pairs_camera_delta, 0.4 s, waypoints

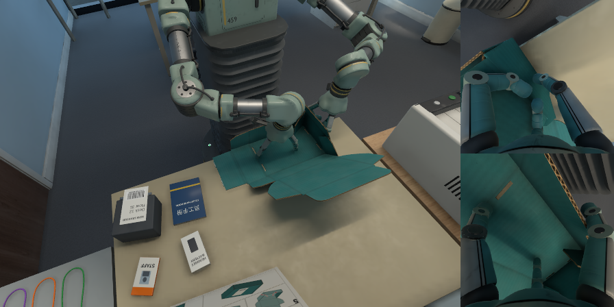R 166 -44 853, 2 34 94, 75 -62 21, 142, tips 0 -83 146, 71 41 147, -71 40 147. L 336 -100 845, -8 64 77, 93 -23 29, 8, tips 0 0 147, 15 -9 108, -16 -9 108. Base. Camera 704, -7 -58 -81

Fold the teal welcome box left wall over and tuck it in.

R: position x=+0 y=+5 z=+9 rotation rx=+1.9 ry=-0.1 rz=+0.0 grip=-9 thumb thumb_x=+0 thumb_y=+9 thumb_z=+3 index index_x=-4 index_y=+0 index_z=+1 middle middle_x=+3 middle_y=-5 middle_z=+2 | L: position x=-4 y=-11 z=-13 rotation rx=+1.3 ry=+1.0 rz=-1.1 grip=+5 thumb thumb_x=+0 thumb_y=-1 thumb_z=-1 index index_x=+2 index_y=-5 index_z=+3 middle middle_x=-1 middle_y=-4 middle_z=+3 | base forward=+0 left=+0 turn_left=+0.0
